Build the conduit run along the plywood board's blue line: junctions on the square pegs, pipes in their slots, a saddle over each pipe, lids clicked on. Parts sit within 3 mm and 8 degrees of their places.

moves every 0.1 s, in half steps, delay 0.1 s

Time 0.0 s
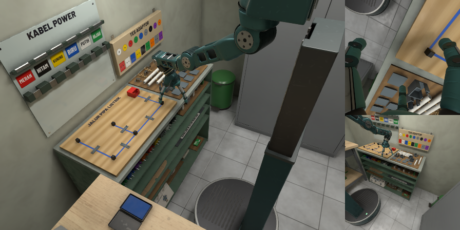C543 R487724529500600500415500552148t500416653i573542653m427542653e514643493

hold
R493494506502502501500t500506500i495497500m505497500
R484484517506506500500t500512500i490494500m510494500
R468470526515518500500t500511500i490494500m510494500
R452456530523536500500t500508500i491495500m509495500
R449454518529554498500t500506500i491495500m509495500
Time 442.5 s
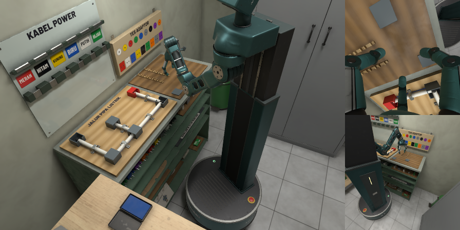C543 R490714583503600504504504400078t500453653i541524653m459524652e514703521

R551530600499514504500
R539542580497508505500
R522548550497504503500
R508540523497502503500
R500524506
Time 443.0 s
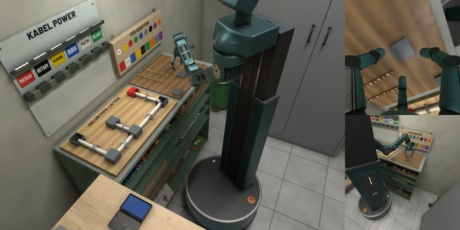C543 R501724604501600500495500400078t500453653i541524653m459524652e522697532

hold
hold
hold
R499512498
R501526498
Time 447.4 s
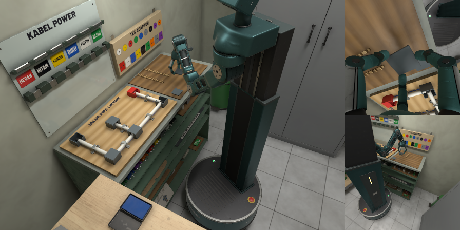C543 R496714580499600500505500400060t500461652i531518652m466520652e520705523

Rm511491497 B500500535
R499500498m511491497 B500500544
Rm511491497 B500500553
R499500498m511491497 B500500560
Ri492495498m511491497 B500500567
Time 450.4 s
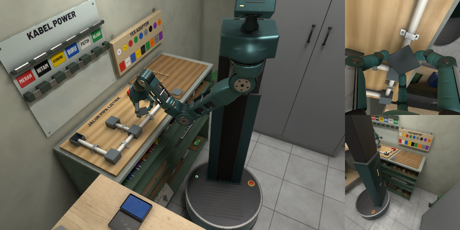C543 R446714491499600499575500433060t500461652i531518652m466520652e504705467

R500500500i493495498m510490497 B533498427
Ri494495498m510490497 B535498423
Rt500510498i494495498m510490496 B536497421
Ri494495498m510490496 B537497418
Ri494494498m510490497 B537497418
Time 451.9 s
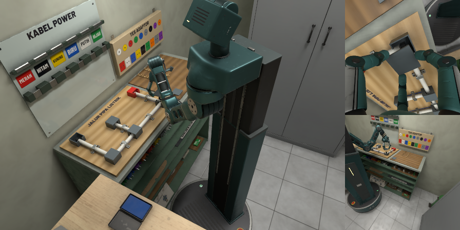C543 R468714528499600500504500400060t500461652i531518652m466520652e491705471

Ri494494498m510489497 B508499481
R500500500i494494498m509489497 B504499490
R500500500500498500500i494494498m509489497
Ri494494498m509489497
Ri494494498m509489497
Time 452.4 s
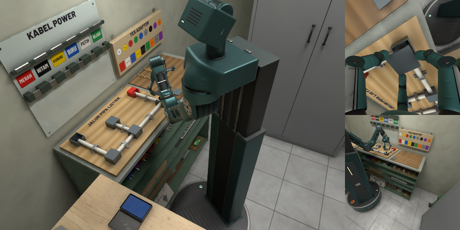C543 R469715529499600500501500400060t500461652i531518652m466520652e490705471

Ri495494498m509489497
Ri495494498m509489497
Ri495494498m509489497
Ri495494498m509489496
Ri495494498m509489496
Ri495494498m509489496
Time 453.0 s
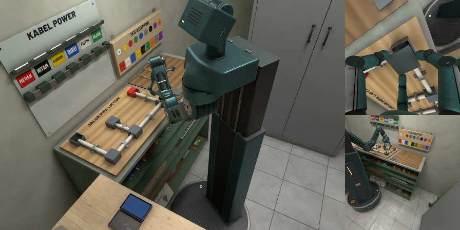C543 R469715529499600500501500400060t500461652i532518652m466520652e490705471

Ri495494498m509489497
Ri495494498m509489497 B500500500
R499498496i495494498m509489497
R499502496i495494499m509489497
R497520497500502500500i495494499m509489497
R497536497i495494498m509489497
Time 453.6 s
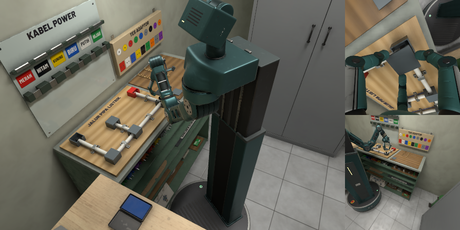C543 R469715528499600500500500400060t500461652i532518652m466520651e490705471

R499536498i495494498m509489497
R500526500501502502500i495494498m509489497
R500514500i495494498m509489497
R502504499500500500500t500511497i495494498m509489497
Ri495494498m509489497
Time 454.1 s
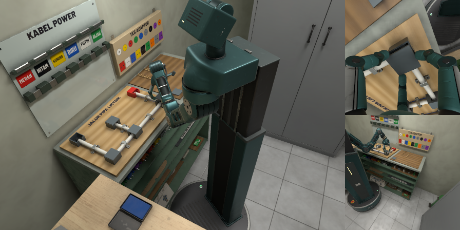C543 R469722528498600500499500400060t500461652i532518652m466520651e492709467

Ri495494499m509489497
R500500500t500510497i495494498m509489497
R498504501501500498500i495494498m509489497
R498510499503498497500i495494498m509489497
R499512498i495494499m509489497
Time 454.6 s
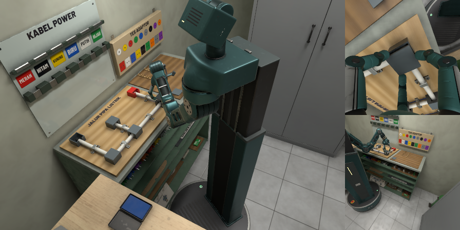C543 R469722528499600500499500400060t500462652i532518652m466520651e492709467

R500512500i495494499m509489497
R500510500i495494499m509489497
R500510500i495494498m509489497
R500512500i495494498m509489497
R500512500i495494498m509489497
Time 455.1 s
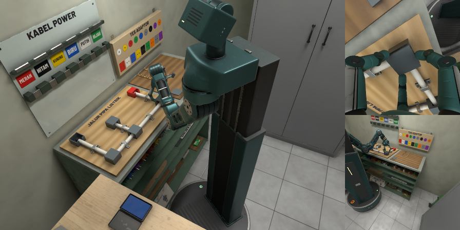C543 R469725528500600501500501400060t500462652i532518652m466520651e492710465

Ri495494498m509489497
R500502500t500509498i495494498m509489497
Ri495494499m509489498
Rt500510498i495494499m509489498
Rt500508498i496495499m508492498
Rt500503499i499498499m503497499
R498504501t500499500i501500500m500500499
R498502501t500499500m499501500
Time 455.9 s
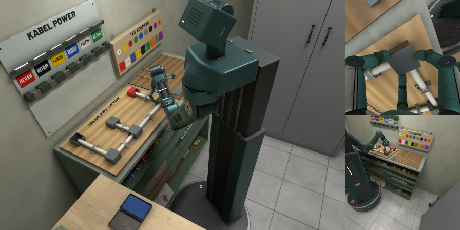C543 R469727528499600501500501400061t500461652i532518652m465520652e493711464

Rt500498500i501501500m499501500
R500498500t500498500i502501500m498501500
R500496500t500498500i502501500m498501500
R499482498
R499468498498498499500t500499500i503502500
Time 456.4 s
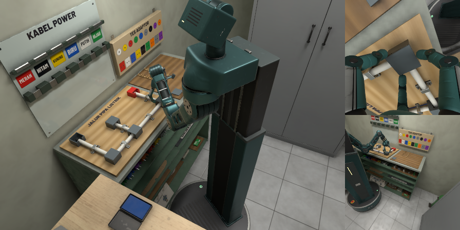C543 R469726528500600501500501400067t500458652i535520652m463521651e493711464

R499474498t500499500
Rm500500501
R502498499
Rm500500501
Rt500502500i499499500m501499500
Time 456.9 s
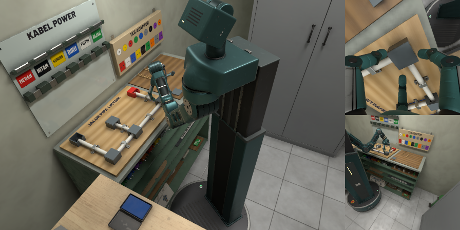C543 R469722528500600500501500400070t500457652i537521652m462522652e491709467

Rt500507500i494496500m506496500
R502502501t500511501i490494501m510494500
Rt500511500i490495500m510494500
R500504500t500504500i497498500m503498500
Rt500504499i495497499m506497499
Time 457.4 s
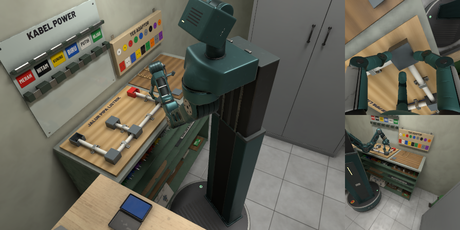C543 R469722528500600500501500400048t500468652i528516652m472516652e492709467

R500502500t500501500i499499500m501499500
R500502500t500504500i496498500m504498500
R500504500t500503499i497498499m503498499
R500504500t500501500i500500501m501500500
R500506500t500501500i498499500m502499500
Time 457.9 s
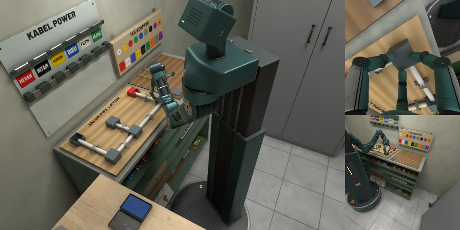C543 R469723528500600500501500400039t500473652i524514652m476514652e492709466

R500512500t500505499i494496498m506496498
R501520498t500500501i499499500m501500500
R501526498t500499501
R501536498t500498501i503502502m497502502
R499536498t500497501i504502502m496502502
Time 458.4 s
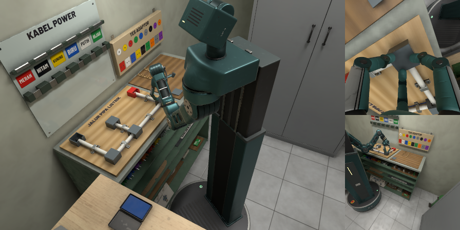C543 R469725528499600502501502400033t500475652i521512651m479512651e492710465

Ri504502503
R499524498t500497502i505503503m495503503
R499512498
R499506498t500501500i499499500m501499500
R499504498t500505498i494497498m506497498
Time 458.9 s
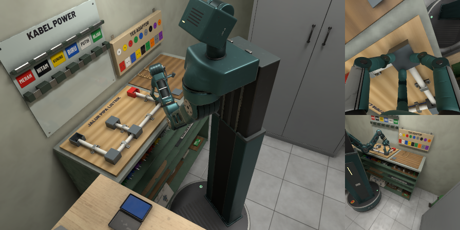C543 R469725528500600501501501400033t500475652i522512651m479512651e492710465

Rt500503499i496498499m504498499
Rt500501500i499499500m501499500
Rt500495502i506503502m494503502
Rt500494502
Rt500494502m495503502
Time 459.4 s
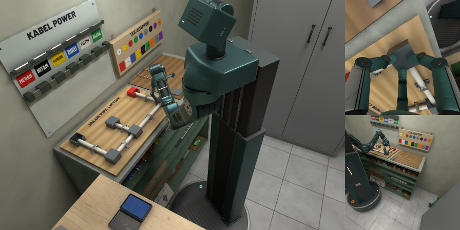C543 R469725528500600501501501400030t500476651i520512651m480511651e492710465

Rt500494502i504502502m496503502
R500500500500500500500t500494502m496503502
Ri503502502m495503502
Ri503502501
hold
Rt500499501
Ri503502501m497502501
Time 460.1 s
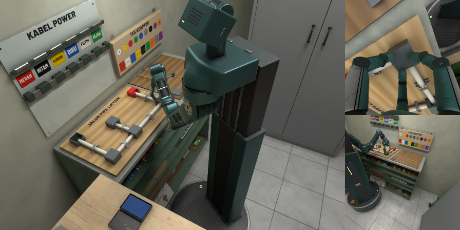C543 R469724528500600501501501400040t500470653i524514653m476514653e492710466

R501494502t500493500i508505500m491505500
R501478504t500486499i514508500m486508500
R514466519500510500500t500484498i514508499m485508499
R532464539500520500500t500489499i510506499
R547474556500530500500t500495500
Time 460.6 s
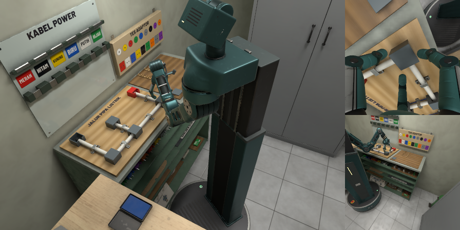C543 R471720531500600500496500400072t500455652i538522653m462522653e492708468

R553486564500534500500t500499500i502501500m499501500
R554496568500536500500
R555504570500538500500
R551514565500536500500
R547526557500532500500
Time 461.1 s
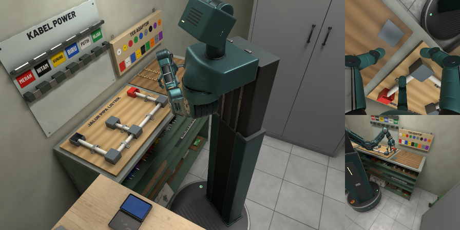C543 R485718548500600499464499407078t500453652i541524652m459524652e495699480

R536534540501524498500
R519538524502514499500
R507528509502506499500
R502514501
hold
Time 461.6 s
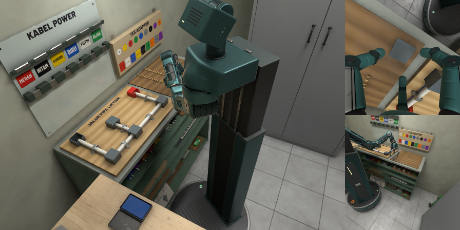C543 R492725556500600500450500413078t500453652i541524652m459524652e499696483

hold
R500500500
R499512498
R499524496
R501536496
R501540498
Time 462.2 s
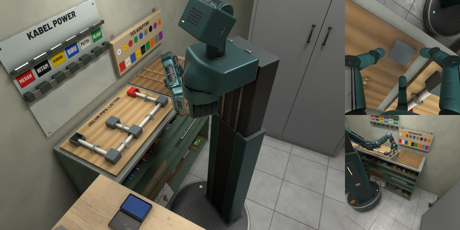C543 R492728556500600500451500413078t500453652i541524652m459524652e499697482

R502536499
R500526500
R500514500
hold
R500500500
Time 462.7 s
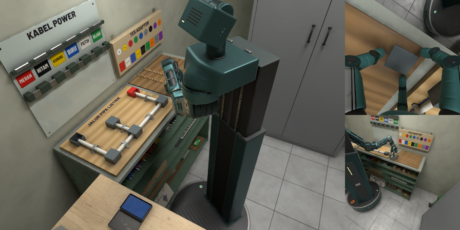C543 R492736555500600500451500413078t500453652i541524652m459524652e500700480

hold
Rt500503500i498499500m502499500
Rt500508500i493496500m507496500
Rt500512500i490494500m510494500
Rt500501500i499499500m501499500
Rt500504499i495497499m505497499
Rt500507498i490494497m510494497
Rt500510497i487492496m513492496
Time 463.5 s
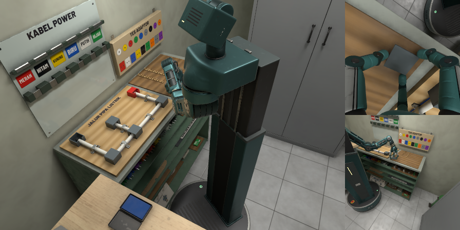C543 R492736555500600500451500413065t500460652i536521652m465520653e500700480

Rt500508498
Ri488493497
hold
hold
R499480498
R495458495500498500500
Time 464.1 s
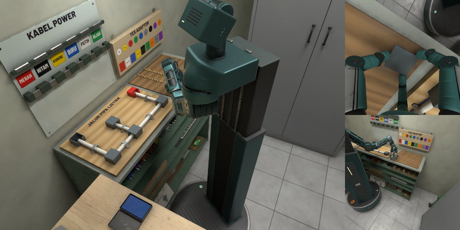C543 R492736555500600500451500413060t500463651i534520652m466519652e500700480

R474438482500494500500
R453430465500488500500
R429434445500478500500
R410448432500468500500
R398466425500462500500
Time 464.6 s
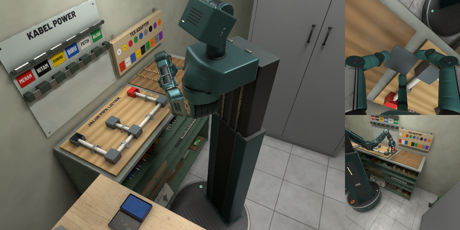C543 R480720547500600501462501408060t500463651i534520652m466519652e494699479

R396478423498460501500
R395486421498458501500
R395490421500458500500
R395496421500458500500
R395498421498458501500
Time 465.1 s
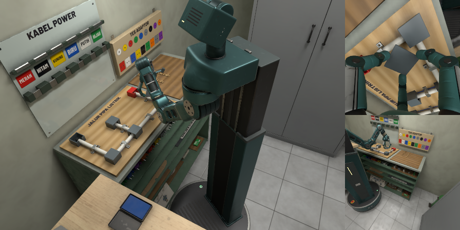C543 R452715526500600501499501400060t500463651i534520652m466519652e482702469

R395500421498460501500
R397500421501460502500
R395500421501460502500
R395498421498458501500i487494497m513494497
R395498421498460501500i487494497m513494497
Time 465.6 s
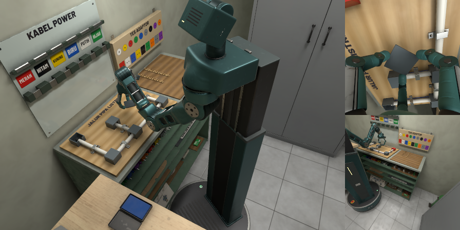C543 R424715504500600501536501407060t500463651i534520652m466519652e470703458

R396500423501460502500i487494497m513494497
R396500423501460502500i487494497m513494497
R395498421501460502500i487494497m513494497
R395500421500460500500i487495497m513495497
R395500421500460500500i487495497m513495497
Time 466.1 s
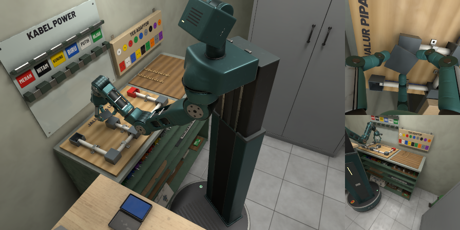C543 R396715483500600501568501426060t500463651i534520652m466519652e457697448

R395500421501464502500i487495497m513495497
R397504423501470502500i487495497m513495497
R405512429501476502500i487495497m513495497
R416520438499484502500i487495497m513495497
R443528458499490502500i487495497m513495497
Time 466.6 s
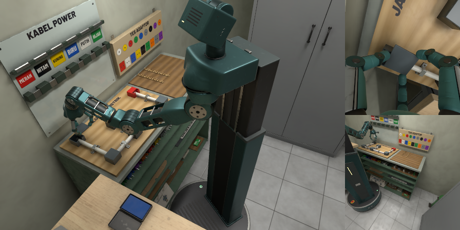C543 R370717463500600501586501449060t500463651i534520652m466519652e445685438

R466530476i487495497m513495497
R485522492501498502500i487495497m513495497
Ri487495497m513495497
Ri487495497m513495497
Ri487495497m513495497
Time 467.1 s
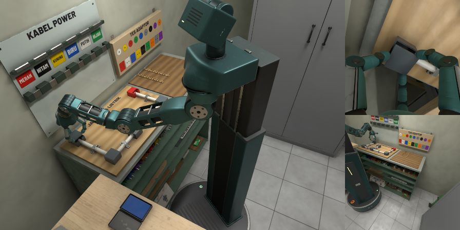C543 R363722458500600501588501452060t500463651i534520652m466519652e441680435

Ri487495497m513495497
Ri487495497m513495497
R501500502500502500500i487495497m513495497
R499502504501502498500t500506499i487495497m513495497
R498504507501502498500i487495497m513495497
R499504502i487495497m513495497
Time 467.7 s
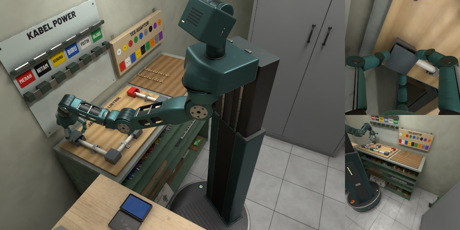C543 R363722459500600502587501451060t500463652i534520652m466519652e441680435

R500508500i487495497m513496497
R500510500i487495497m513496497
R502512499i487496497m513496497
R502512499i487496497m513496497
R500512500i487496497m513496497
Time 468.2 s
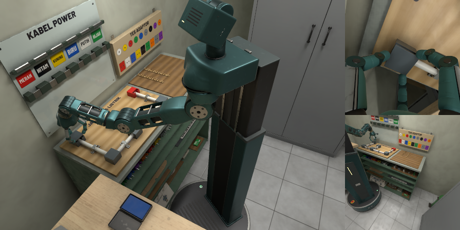C543 R363725459501600502587500450060t500463652i534520652m466519652e441679435

R500510500i486496497m513496497
R500510500i486496497m513496497
Ri486496497m513496497
Ri486496497m514496497
Ri486496497m514496497
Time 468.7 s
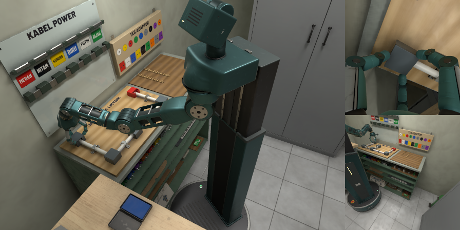C543 R363727459500600502587501451060t500463652i534520652m466519652e441680435

Ri486496497m514496497
Rt500504499i491497498m509497498
R500504500t500501500i498499500m502499500
Rt500499500i501500500m499500500
R500502500t500498500i501501500m499501500
Rt500498500i501501500m499501500
R500498500t500498500i502501500m498501500
R500492500t500498500i502501500m498501500
R500476500498500501500t500498500
R500468500496500501500t500497500
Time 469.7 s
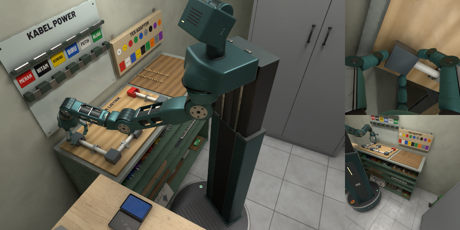C543 R363726459501600502587500451067t500460652i537521652m463521652e441680435

R499478502
hold
R500500500
hold
Rt500503500i497498500m503498500
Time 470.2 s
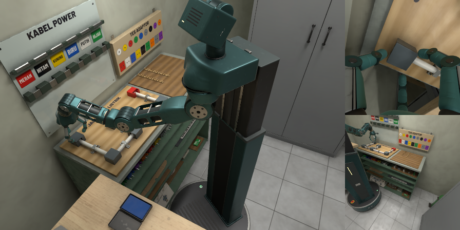C543 R363722459500600500587500451070t500457652i538522652m463522652e441678436

R501500498t500509500i492495500m508495500
R501502498t500511500i490494500m510494500
Rt500511500i490494500m510494500
R500502500t500501500i498499500m502499500
R500502500t500499500i500500501m500500501
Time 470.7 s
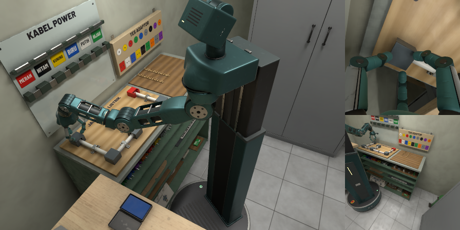C543 R363722459500600500587500451045t500469652i527516652m473515652e441679436

R500504500t500503500i497498500m503498500
Ri495497499m505497499
R500504500t500499501i499499500m501499500
R500504500t500502500i499499500m501499500
R502508499t500503499i496498499m504498499
